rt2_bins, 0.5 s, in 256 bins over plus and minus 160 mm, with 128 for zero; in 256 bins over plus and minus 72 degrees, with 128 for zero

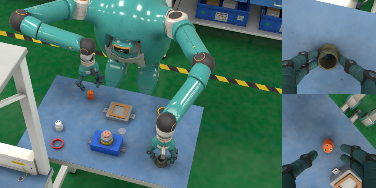R 395 -85 878, 0 0 -100, -73 68 0, 46, tips 0 -32 145, 12 31 146, -12 31 146. L 652 304 829, -1 0 -100, 13 -99 0, 41, tips 0 29 145, 12 -30 146, -12 -30 146. Base. Camera 1608 408 2263, -66 -14 -74, -25 97 4

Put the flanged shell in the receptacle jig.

0 128 128 128 128 128 128 161 128 128 128 128 128 128 128 128 128 126 126 130 128 128 131 221 128 118 124 128 135 126 128 135 125 128 128 128
